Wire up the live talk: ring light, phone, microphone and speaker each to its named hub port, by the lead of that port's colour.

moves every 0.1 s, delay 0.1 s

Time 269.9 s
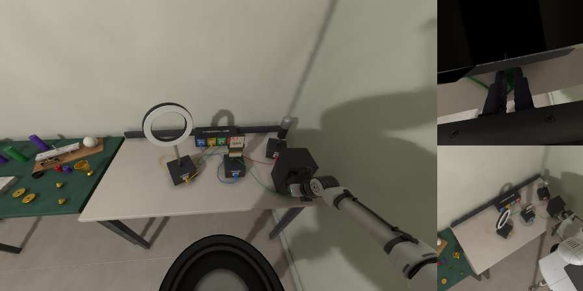C543 R593666338499592539600500503011e594578230

R500500499500500500519
hold
hold
hold
hold
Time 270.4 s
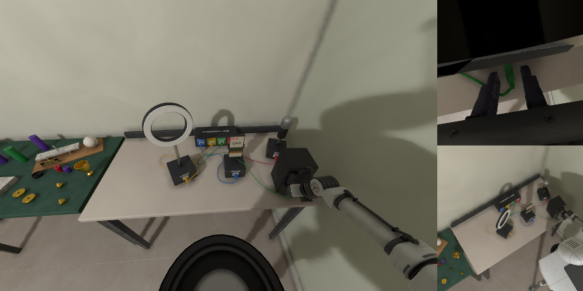C543 R593666337499592539600500503030e594578230

hold
R500497500
R501490498
R501484496
R500481495
R500477492500500500520
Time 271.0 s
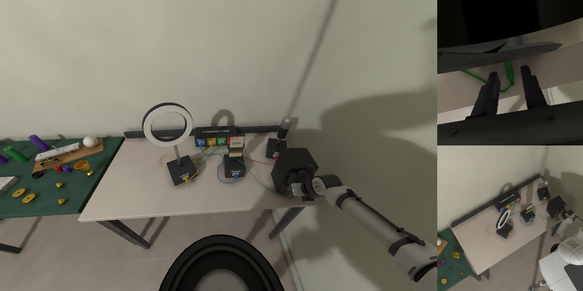C543 R593662337499592539600500503030e594576228

R500469486e494479483
R501461479e490474476
R500459476e487474471
R500466477500500501500
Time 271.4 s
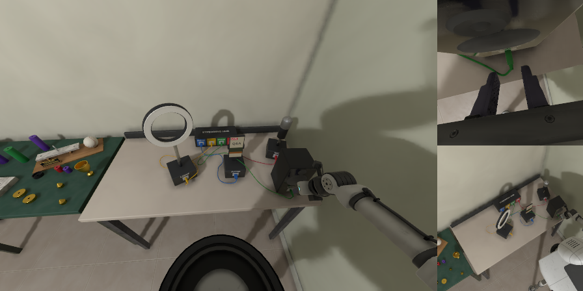C543 R593647329499592539600499503045e590565218

R500478482
R501490487
R500497494
hold
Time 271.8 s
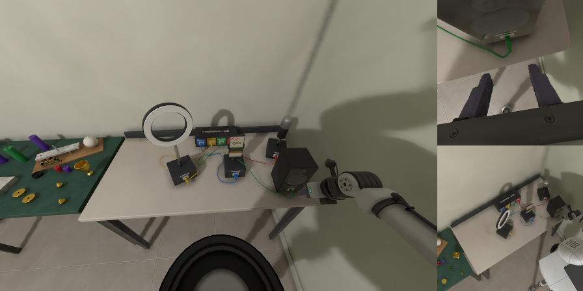C543 R593638323499592539600500503050e587562212

hold
hold
hold
hold
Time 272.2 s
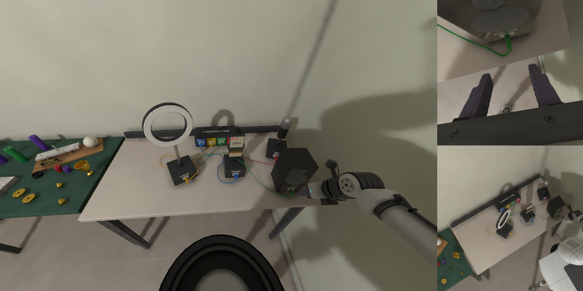C543 R593638322499592539600500503050e587562211

hold
hold
hold
hold
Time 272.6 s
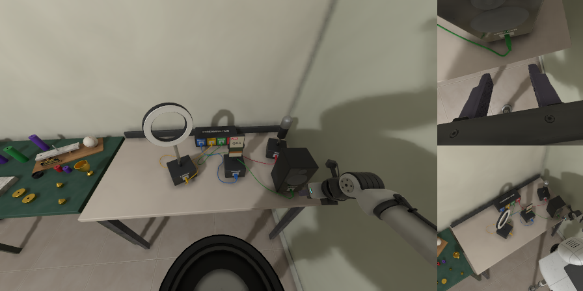C543 R593638322499592539600500503050e587562211

hold
hold
hold
hold
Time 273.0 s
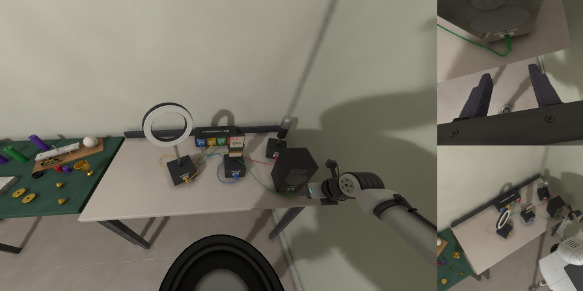C543 R593638322499592539600500503050e587562211

done
